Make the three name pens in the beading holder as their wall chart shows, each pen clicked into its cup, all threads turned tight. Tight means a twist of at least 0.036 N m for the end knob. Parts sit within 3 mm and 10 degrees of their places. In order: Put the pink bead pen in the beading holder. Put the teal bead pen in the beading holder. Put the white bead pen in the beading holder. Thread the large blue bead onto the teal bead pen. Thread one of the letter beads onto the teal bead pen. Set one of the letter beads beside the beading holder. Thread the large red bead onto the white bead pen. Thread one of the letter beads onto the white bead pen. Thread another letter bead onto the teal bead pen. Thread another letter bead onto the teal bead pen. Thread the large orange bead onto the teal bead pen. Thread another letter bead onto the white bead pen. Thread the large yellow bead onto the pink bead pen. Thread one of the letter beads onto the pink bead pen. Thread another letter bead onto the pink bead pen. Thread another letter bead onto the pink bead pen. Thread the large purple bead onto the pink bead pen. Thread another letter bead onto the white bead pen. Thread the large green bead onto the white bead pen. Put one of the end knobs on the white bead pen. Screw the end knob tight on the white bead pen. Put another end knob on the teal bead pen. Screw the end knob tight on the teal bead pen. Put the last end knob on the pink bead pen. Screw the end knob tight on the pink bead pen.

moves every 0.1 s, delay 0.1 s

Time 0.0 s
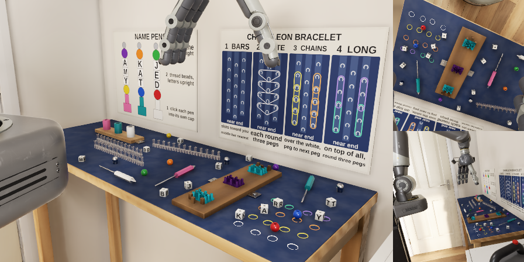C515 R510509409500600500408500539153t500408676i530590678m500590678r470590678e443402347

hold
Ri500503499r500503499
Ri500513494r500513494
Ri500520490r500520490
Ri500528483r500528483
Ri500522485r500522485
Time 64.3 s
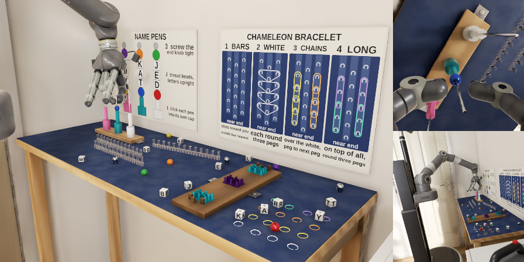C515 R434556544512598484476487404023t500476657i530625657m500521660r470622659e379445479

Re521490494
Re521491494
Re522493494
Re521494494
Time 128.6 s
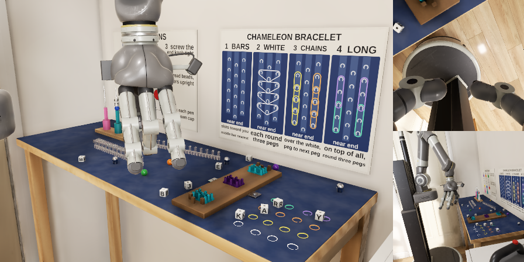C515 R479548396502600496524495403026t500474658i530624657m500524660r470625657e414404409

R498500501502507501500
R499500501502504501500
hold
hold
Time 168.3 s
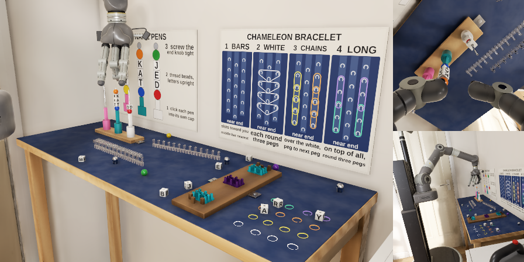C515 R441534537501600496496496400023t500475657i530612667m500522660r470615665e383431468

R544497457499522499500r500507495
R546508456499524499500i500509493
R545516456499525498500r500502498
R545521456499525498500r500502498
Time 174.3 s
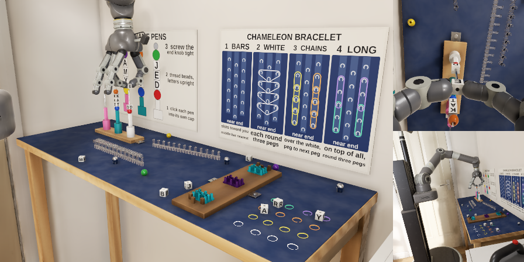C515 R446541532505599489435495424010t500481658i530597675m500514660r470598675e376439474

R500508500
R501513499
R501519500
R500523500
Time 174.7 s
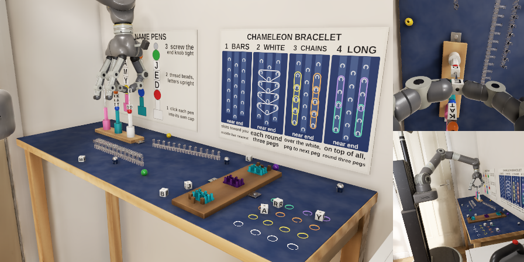C515 R446545532505599489435495424010t500481658i530596676m500514660r470596676e376440475

R500521500
R500515500
R500507500
hold
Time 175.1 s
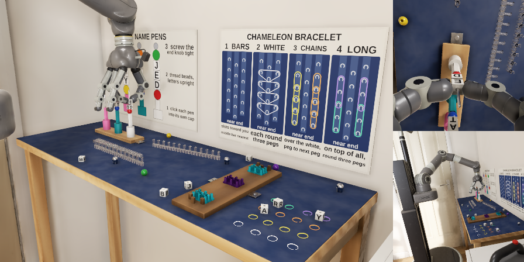C515 R446554532505599489435495424010t500481658i530596676m500514660r470596676e377444478

hold
R500500500t500503499i500499500m500495497r500499500
R500501500t500501500m500498499
Rt500499500i500501500m500501500r500501500
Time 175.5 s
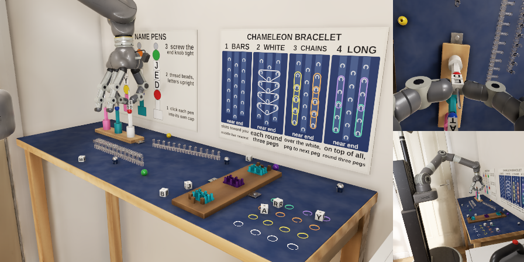C515 R446554532505599489435495424010t500481658i530595676m500514660r470595676e377444478

R500499499t500498500i500501500m500502500r500501500
R501493497t500496500m500503500
R502485494500499500500t500495500m500504500
R503474487500495500500t500495500i500514492m500507500r500514492e502478484
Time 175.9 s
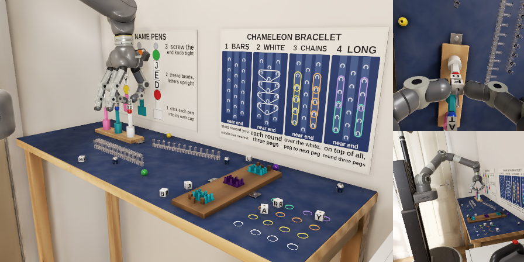C515 R447552531505599489435495424015t500478658i530596676m500517660r470596676e376444477

R505467480500489500500t500498500i500520488r500517491
R507467475500477500500t500499500i500520487m500503500r500516490
R508473475500466500500i500516489r500515489
R507481480499458500500i500510492r500512490
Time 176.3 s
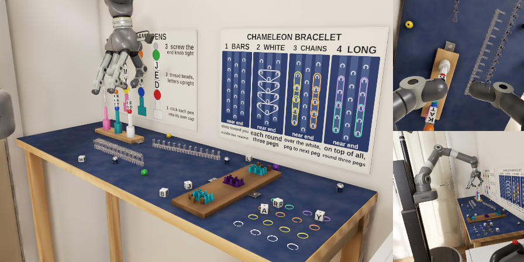C515 R449538522508599492458496409024t500475658i530615664m500522660r470612667e378431468

R507487485499454500500i500507495r500510493
R506490489499452500500
R505492490500452500500i500502498r500503498
R505493490500452500500
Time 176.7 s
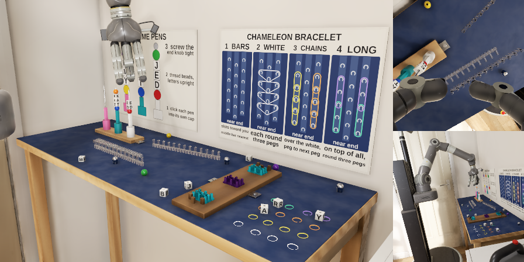C515 R452533516512599499528495404024t500475658i530624658m500522660r470624657e384419454

R506494491500453500500
R506494491500454500500
R506494491500454500500
R506495492500456500500
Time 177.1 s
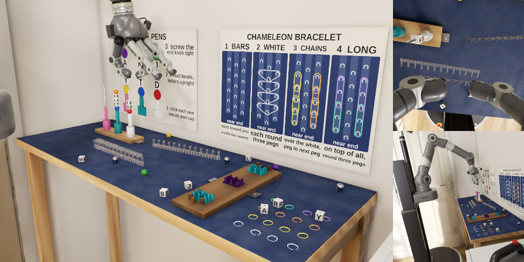C515 R455530512510599507585495447024t500475658i530624657m500522660r470625657e392412443

R507496492500458500500
R507496492500458500500
R507496492500458501500
R507497492500459501500
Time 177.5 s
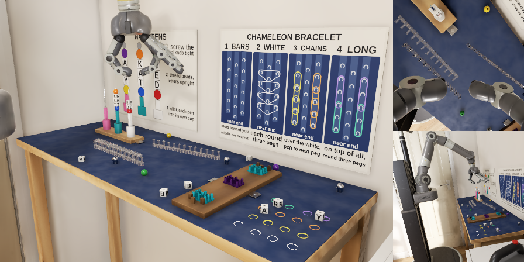C515 R458528509504599511599495511024t500475658i530624657m500522660r470625657e399409436

R508498493500459500500
R508497494500459500500
R508497493500458500500
R509499493500458500500
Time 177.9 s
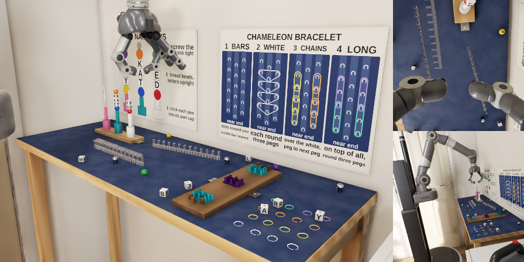C515 R461527506496599511573495569024t500475658i530624657m500522660r470625657e406409434

R509499494500458500500
R509499494499457500500
R509500494499456500500
R510501494500455500500
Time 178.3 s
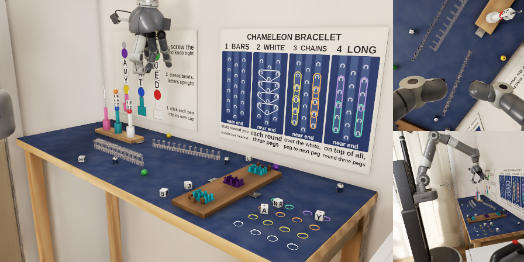C515 R465527503491599506515495599024t500475658i530624657m500522660r470625657e412411434

R510501494500454500500
R510501495500453500500e511506506
R513503494499455500500
R519507493499459500500
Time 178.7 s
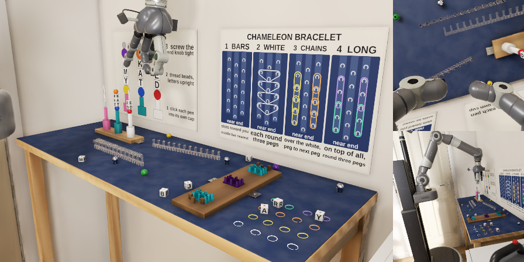C515 R469527500489599499446495584024t500475658i530624657m500522660r470625657e417413436

R527514492501467499500
R536523492505478497500
R539532496510488494500
R537539503515496490500
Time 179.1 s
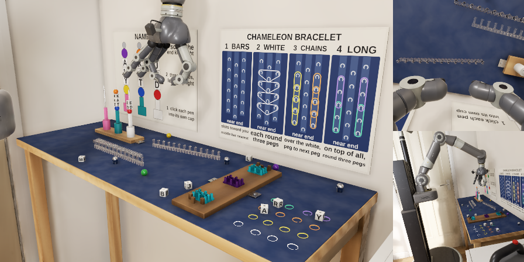C515 R483535497493600499415494552024t500475658i530624657m500522660r470625657e425417438

R530544512518500488500
R520548522518500489500
R510548531515500491500
R499544539510501494500
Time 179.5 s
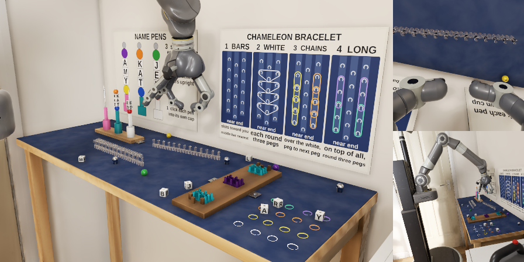C515 R494555505506597522413495549024t500475658i530624657m500522660r470625657e435422437

R488539545506501496500
R478534549
R472528548
R469522546e482519537
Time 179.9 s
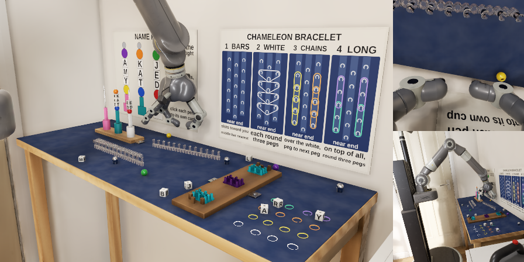C515 R488572525510595528413495549024t500475658i530624657m500522660r470625657e440433449

R472516538
R479511527
R488506515
R495502506
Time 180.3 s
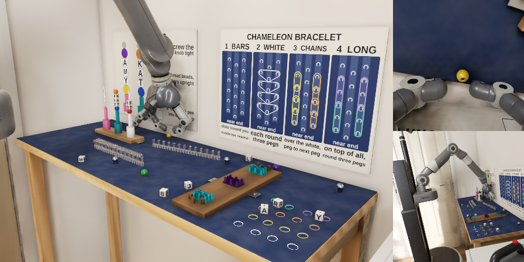C515 R478579539511595529413495549024t500475658i530624657m500522660r470625657e433440462

hold
hold
R500507499t500503500m500497500
R499513499t500505500m500494500
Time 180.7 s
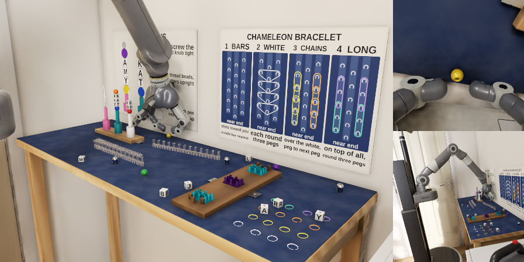C515 R477579540511595529413495549024t500475658i530624657m500522660r470625657e432441463

R499511500t500505500
R500505500t500504500m500494500
R500502499t500503500m500494500
Rt500503500m500494500
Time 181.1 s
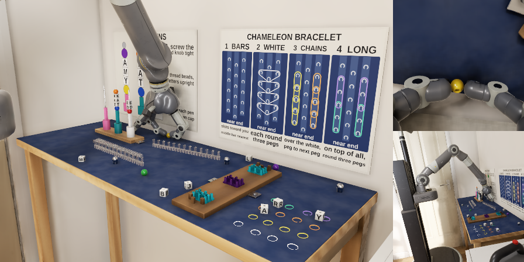C515 R477583540511595529413495549013t500480658i530624657m500516661r470625657e433443465

Rt500499500m500499500
Rt500500499i500498502m500497498r500499501
Rt500502498i500494505m500496496r500494505
Ri500493506m500496497r500491507
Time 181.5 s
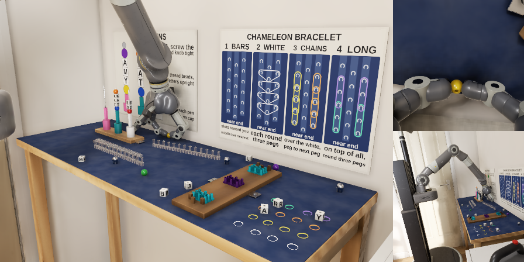C515 R477583539511595529413495549010t500480658i530624658m500513660r470625657e434443465

R500497500t500504499i500492506m500495498r500492507
R500491500i500492506r500492506
R499479499t500503499i500492506r500492506
R498465498i500492505
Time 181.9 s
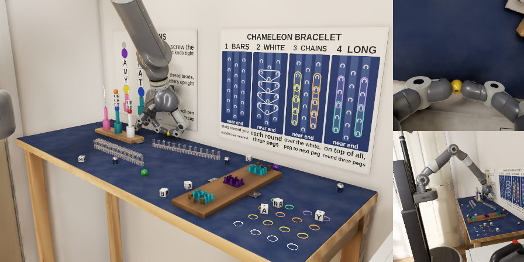C515 R477581539511595529413495549009t500481658i530615665m500513660r470614666e433442464

R497451497i500492505r500494504
R496443497i500492505
R493439500i500493504r500497502e475470481
R488440503i500494504r500497501e473473483
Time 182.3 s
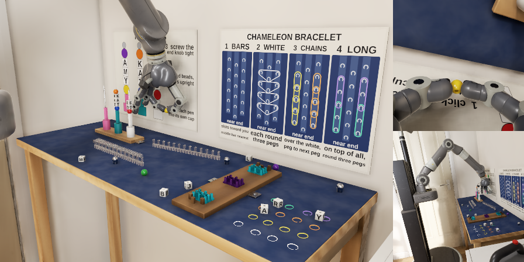C515 R475558538511595530413495549009t500481658i530605671m500513660r470607670e427430456

R481443510500497500500e476478485
R475448516500493500500
R466460521499485501500r500495502
R457472526499476501500
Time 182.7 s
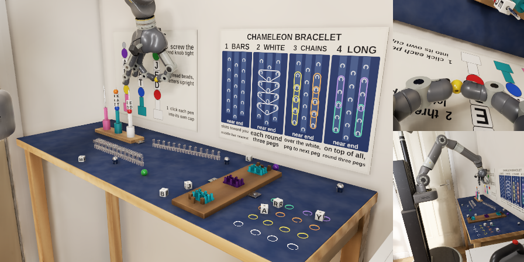C515 R466534543509595531409495542009t500481658i530601674m500513660r470604671e417420449

R451488526499469500500
R448501524500464500500
R446511519500463501500
R446517514500464501500
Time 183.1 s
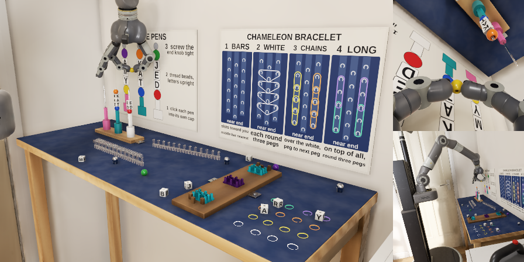C515 R443531553494595530400495494009t500481658i530601674m500513660r470600673e417420449

R452519508501468501500
R460518503501474501500e503509510
R474514500500483501500e501507508
R486509500500490500500
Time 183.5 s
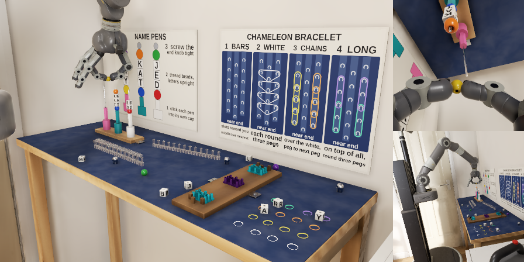C515 R423538556481595524413495451009t500481658i530600674m500513660r470600673e419424454

R495504500
hold
R500500499500500501500
hold
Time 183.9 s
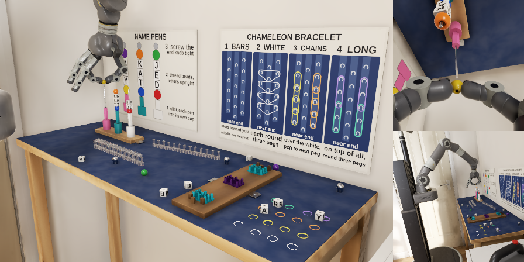C515 R421540556479595523416495446009t500481658i530600674m500513660r470600673e419426455

hold
hold
hold
R500503500
R500506500
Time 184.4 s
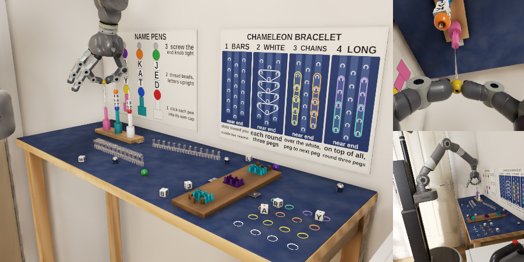C515 R421540556479595523416495446009t500481658i530600674m500513660r470600673e420426455

R500514500
R500522500
R500531500
R500535500
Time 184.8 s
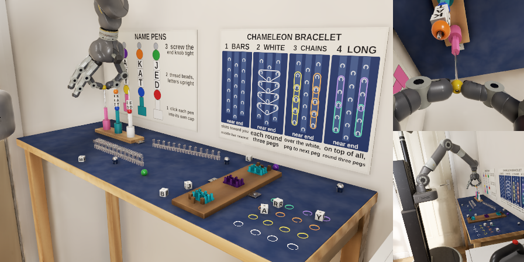C515 R421546556479595523416494446009t500481658i530600674m500513660r470600673e421428457

R500531499
R500522499
R500511499
R500503500
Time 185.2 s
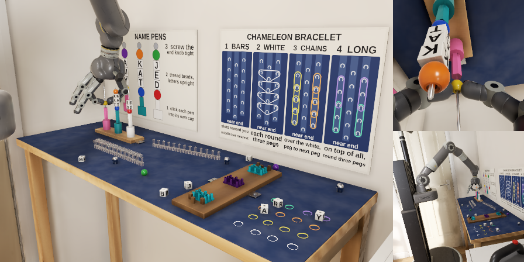C515 R421560556479595523416494446009t500481658i530600674m500513660r470600673e424434462

hold
R500499500500500499500
hold
hold
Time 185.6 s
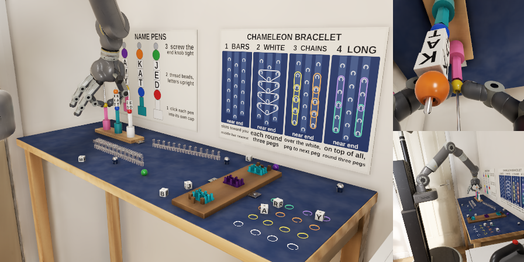C515 R421560556479595523416495446009t500481658i530600674m500513660r470600673e424434462

R500501500m500497499
Rt500501500m500499500
Rt500499500m500501500
R500499500t500498500m500502500
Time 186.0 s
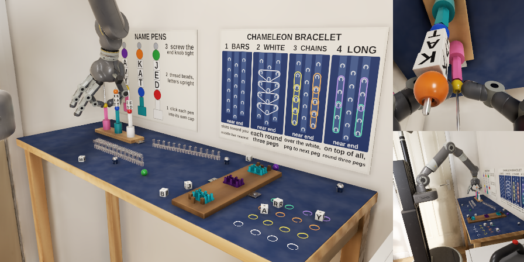C515 R421561556479595523416495446009t500481658i530600674m500513661r470600673e424434462

R501493499t500496500m500503499
R504484496t500495500m500504499
R510470490t500494500i500512493m500508500r500512493
R516461484t500497500i500516490r500518489
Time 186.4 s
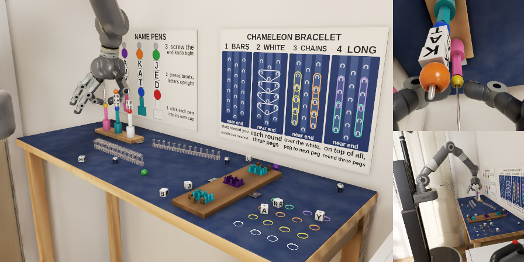C515 R421557555480595523416495446015t500478658i530600674m500516660r470600673e424432460

R524459475t500499500i500518487m500504500r500518488e499476470
R531463466r500513490e500476467
R537470460i500509493r500508494e503479465
R539478457i500506495
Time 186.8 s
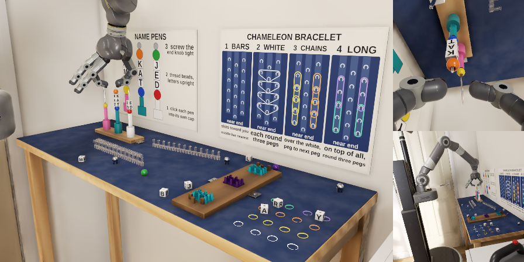C515 R431540545480595524416496446024t500475658i530618662m500522660r470619661e424422447

R535487460r500503498e510489471
R530493465e516494472
R529496466499501501500i500501499e520498470
R534498461499504500500e519498467
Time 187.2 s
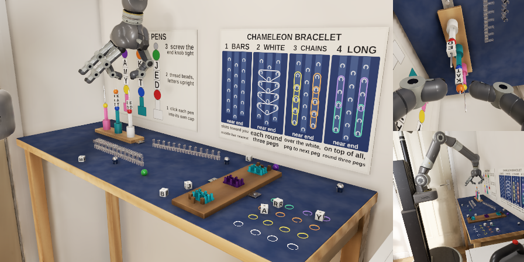C515 R447533528480595524416496446024t500475658i530624657m500522660r470625657e428416433

R538501454499508500500e514496466
R540504451498515500500e509495467
R540506451497522499500e506496468
R539508452496527499500e499494475
